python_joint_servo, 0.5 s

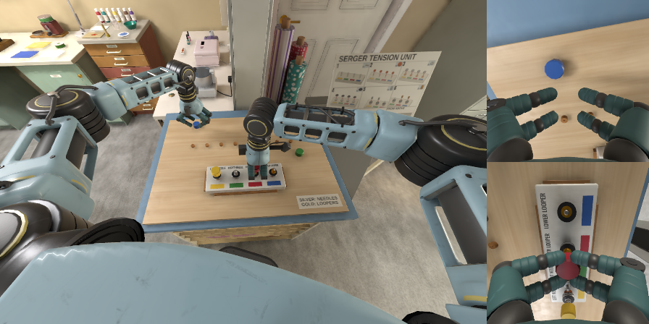R joints 90 8 -98 93 89 -82 -113, 401 56 90, 0 0 -100, -95 -32 0, 5, tips 19 -10 106, 19 11 107, -19 10 107, -19 -10 108. L joints 82 48 -92 67 -92 81 -62, 568 347 60, -1 -1 -100, 16 -99 0, 24, tips 19 20 109, 19 -20 109, -19 -21 109, -19 21 109. Torso joints 721. Base. Head 15 57. Camera 122 21 558, 53 14 -84, 26 -96 0
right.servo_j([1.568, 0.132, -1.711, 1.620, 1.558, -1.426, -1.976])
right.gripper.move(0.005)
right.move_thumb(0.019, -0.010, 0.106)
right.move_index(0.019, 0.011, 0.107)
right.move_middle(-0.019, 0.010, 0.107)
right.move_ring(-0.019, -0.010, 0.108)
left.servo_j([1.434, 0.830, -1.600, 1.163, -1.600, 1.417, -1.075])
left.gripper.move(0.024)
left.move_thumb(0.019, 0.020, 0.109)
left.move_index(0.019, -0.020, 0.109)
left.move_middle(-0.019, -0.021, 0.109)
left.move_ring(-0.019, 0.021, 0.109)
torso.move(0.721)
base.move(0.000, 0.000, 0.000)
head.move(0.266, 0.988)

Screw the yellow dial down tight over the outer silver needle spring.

right.servo_j([1.568, 0.132, -1.710, 1.621, 1.559, -1.426, -1.975])
right.gripper.move(0.000)
right.move_thumb(0.019, -0.004, 0.102)
right.move_index(0.019, -0.001, 0.097)
right.move_middle(-0.019, -0.002, 0.097)
right.move_ring(-0.019, 0.003, 0.097)
left.servo_j([1.385, 0.641, -1.584, 0.745, -1.589, 1.371, -0.803])
left.move_thumb(0.019, 0.021, 0.109)
left.move_index(0.019, -0.021, 0.109)
left.move_middle(-0.019, -0.020, 0.109)
